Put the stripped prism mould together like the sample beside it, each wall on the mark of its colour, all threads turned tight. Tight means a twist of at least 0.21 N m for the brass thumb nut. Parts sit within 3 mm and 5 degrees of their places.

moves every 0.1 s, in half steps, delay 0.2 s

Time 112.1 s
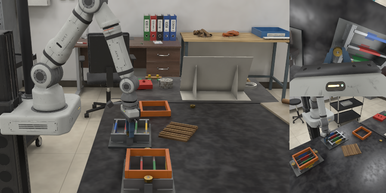C518 R485671625500600500465500594027e449528636

hold
R499500498500516500500
R499500498500530500500
R499500498500536500500
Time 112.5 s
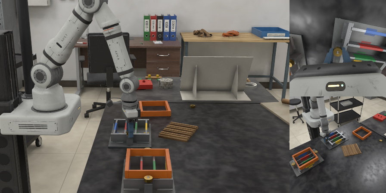C518 R485671625500600500476500597027e449528636

R499500498500534500500
R499500498500522500500
hold
hold
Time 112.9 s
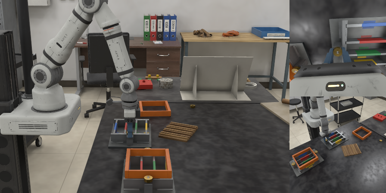C518 R485671625500600500501500600027e449528636

R500500500
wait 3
R500500500500500500510
R500500500500500500509
hold
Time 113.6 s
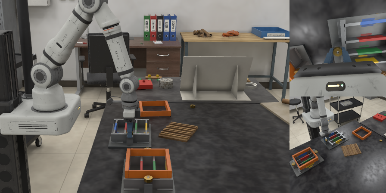C518 R485671625500600500502500600027e449528636

hold
R500500500500496500500
R499500498500464500500
R499500498500424500500
